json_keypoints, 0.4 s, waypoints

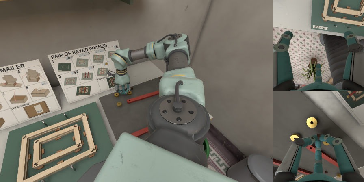R 373 -567 49, 0 1 -100, -49 -87 0, 2, tips 0 -9 147, 9 6 147, -6 3 146. L 444 85 279, 0 0 -100, 0 -100 0, 142, tips 0 82 147, 71 -41 147, -71 -41 147. Base. Head -65 44. Camera 60 -78 620, 30 -65 -70, -91 -42 0
{"right": {"points": [373.2, -567.8, 168.5, 378.6, -557.6, 48.6, 367.6, -576.8, 48.5], "thumb": [0.0, -9.4, 146.5], "index": [8.8, 6.0, 146.7], "middle": [-6.3, 3.4, 146.0]}, "left": {"points": [444.6, 84.8, 398.9, 444.3, 4.0, 278.8, 444.2, 166.1, 279.1], "thumb": [0.0, 82.0, 146.6], "index": [71.1, -41.0, 146.5], "middle": [-71.1, -41.0, 146.5]}, "base": [0.0, 0.0, 0.000], "head": [-1.141, 0.772]}

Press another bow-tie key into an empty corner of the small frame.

{"right": {"points": [376.8, -511.4, 230.4, 382.7, -504.3, 110.3, 369.5, -519.3, 110.5], "thumb": [0.0, -2.2, 143.1], "index": [0.3, -0.4, 141.7], "middle": [0.2, -0.3, 142.3]}, "left": {"points": [444.0, 85.2, 399.2, 443.9, 4.3, 279.1, 443.8, 166.4, 279.2]}}
